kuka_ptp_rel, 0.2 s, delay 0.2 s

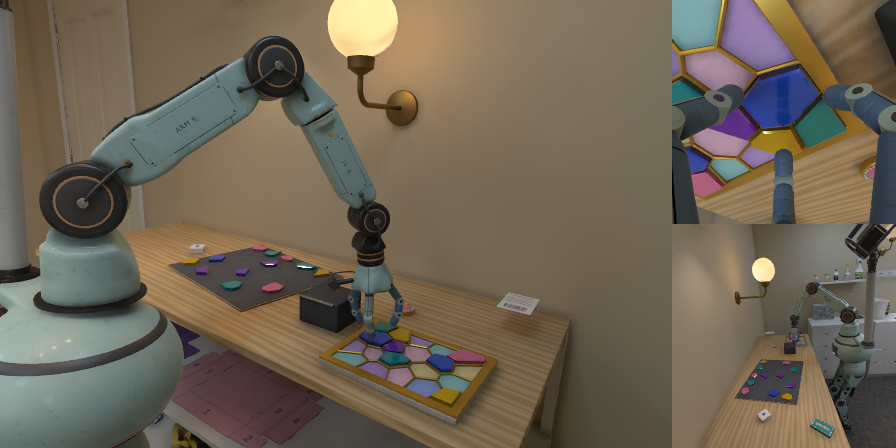R joints 32 45 102 4 23 -56, 449 -288 56, 9 -6 -99, 93 36 6, 71, tips 0 -44 146, 38 22 146, -38 22 147. Torso joints 321. Base. Camera -320 -722 493, 79 57 -23, 59 -81 2

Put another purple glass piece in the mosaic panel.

PTP_REL {A1 -4.33, A2 -3.68, A3 2.57, A4 -1.05, A5 1.13, A6 8.48}
GRIP(72.2)
